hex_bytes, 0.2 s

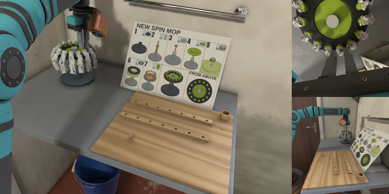R -235 356 893, -1 100 1, 58 0 82, 17. Camera 545, 4 56 83, 100 -7 0

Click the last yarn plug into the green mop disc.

8027FF668800800800D81
